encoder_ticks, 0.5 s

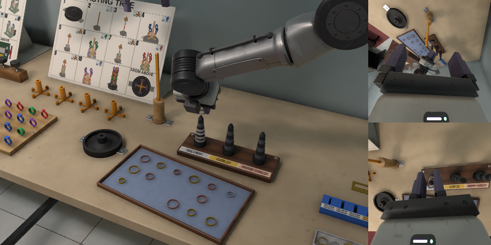R joints -3 43 -86 108 -39 -70 -75, 140 -191 135, 59 -2 -81, -3 -100 0, 19. L joints 23 20 -62 118 46 -102 117, 279 14 319, -20 -18 -96, 67 -74 0, 94. Torso joints 728. Base. Camera -669 -430 670, 77 27 -57, 34 -94 0
2016,2540,1064,3279,1601,1256,1193,19,2309,2281,1338,3391,2572,892,3378,94,728,0,0,2048

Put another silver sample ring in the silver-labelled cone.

2025,2538,1067,3270,1647,1276,1180,16,2309,2281,1338,3391,2572,892,3378,94,728,0,0,2048
